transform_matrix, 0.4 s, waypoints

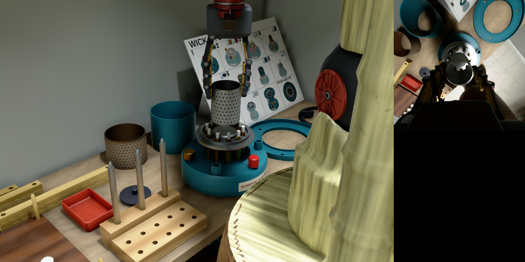R 420 -259 227, 1 0 -100, -77 -64 0, 65. Camera -80 435 564, 57 -68 -46, -77 -64 -1
matrix: 0.639 -0.769 0.005 0.420 -0.769 -0.639 -0.001 -0.259 0.004 -0.003 -1.000 0.227; gripper: 0.065

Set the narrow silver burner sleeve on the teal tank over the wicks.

matrix: 0.640 -0.768 0.010 0.419 -0.768 -0.640 -0.007 -0.258 0.012 -0.004 -1.000 0.211; gripper: 0.053
